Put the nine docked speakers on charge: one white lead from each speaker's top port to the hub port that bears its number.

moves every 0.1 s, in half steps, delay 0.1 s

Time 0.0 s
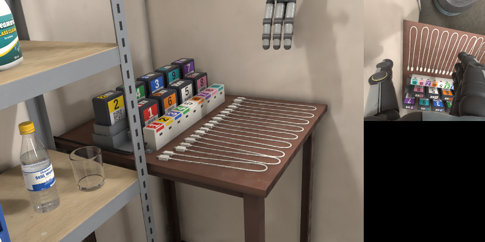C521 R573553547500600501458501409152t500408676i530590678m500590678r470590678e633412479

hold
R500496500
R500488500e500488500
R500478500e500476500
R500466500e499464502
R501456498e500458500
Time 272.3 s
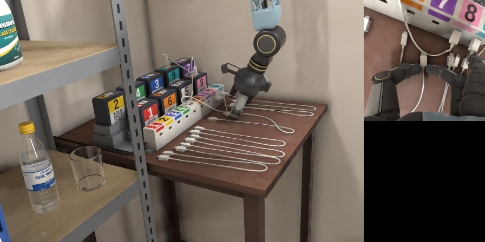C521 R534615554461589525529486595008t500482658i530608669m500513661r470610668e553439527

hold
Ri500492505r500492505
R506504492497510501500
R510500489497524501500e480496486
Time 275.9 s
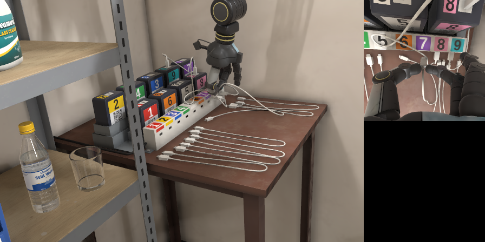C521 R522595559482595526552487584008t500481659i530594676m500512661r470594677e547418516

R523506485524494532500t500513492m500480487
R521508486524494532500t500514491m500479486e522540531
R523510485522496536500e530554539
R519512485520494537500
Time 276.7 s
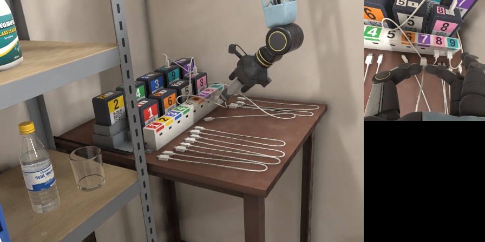C521 R530599554439563548553487584008t500481659i530595676m500512661r470594677e562441532

R511526492513496540500
R512526495513496540500
R510528498511496537500
R509528496510496530500
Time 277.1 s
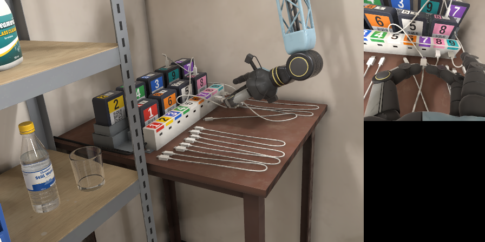C521 R531603553424541551553494585008t500481659i530595676m500512661r470594677e573461539

R504520496506498519500
hold
Rt500513492i500499500m500481488
Rt500509494i500498501m500486491r500499500
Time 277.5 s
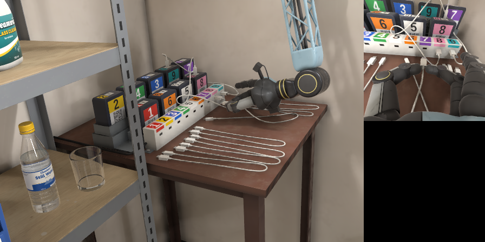C521 R532605552421534551553496585008t500481659i530595676m500512661r470594677e577469539

Rt500508495m500489493
Ri500512494r500512494
Rm500489494r500512494
Ri500512494r500512494
Ri500512493r500512493
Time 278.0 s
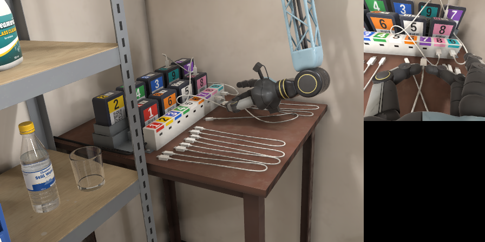C521 R532605552421534551553496585008t500481659i530604672m500512661r470603672e577469539

Ri500511492r500511493
Ri500511492r500511492
Ri500511492r500511492
Ri500509493r500511491
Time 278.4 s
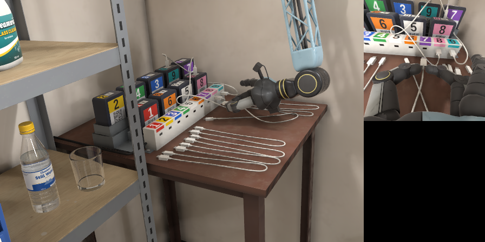C521 R532605552421534551553496585008t500481659i530618662m500512661r470618663e577469539

hold
hold
R488494514502500505500e496504498
R475490528505500512500
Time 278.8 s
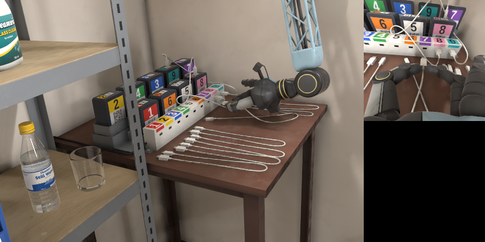C521 R532605552421533551553496585008t500481659i530619662m500512661r470625657e577469539

R464496531505500512500
R463504524504500509500
R472510515
R483512507
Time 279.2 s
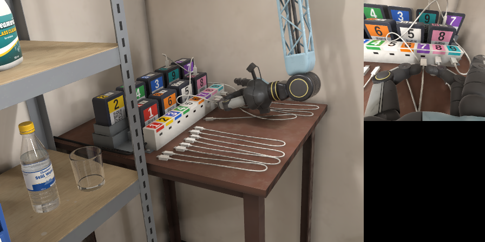C521 R524605558418526552553497585008t500481659i530619662m500512661r470625657e576473539

R495510502
R498504499
hold
hold
hold
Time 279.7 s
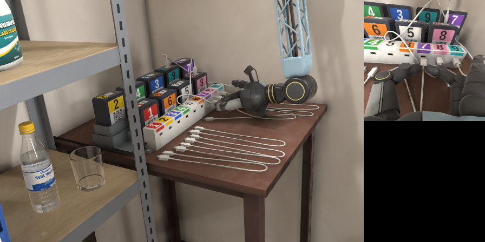C521 R523606559418526552553497585008t500481659i530619662m500512661r470625657e576474538

R497500501500498500500
R495500502
R494500504
R495500502
R494498504
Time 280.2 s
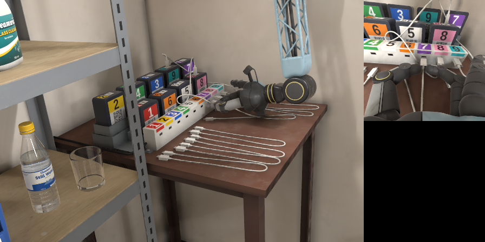C521 R522606559418526551552497585008t500481659i530619662m500512661r470625657e575474538

R494498504
R494500504
R494500504501500503500
R494500504
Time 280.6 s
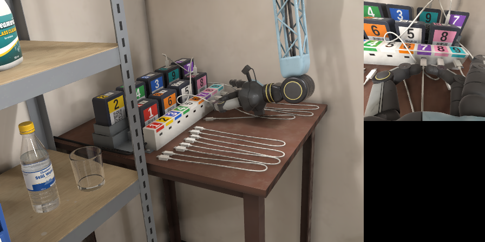C521 R522606559418526551552497585008t500481659i530619662m500512661r470625657e575474538

hold
hold
R494500504
R490500506
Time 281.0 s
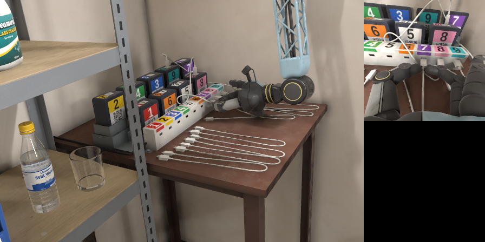C521 R521606560418525551552497585008t500481659i530619662m500512661r470625657e575475538

R487498507502498501500
R485498508
R485498508501498503500
R484498510501500503500
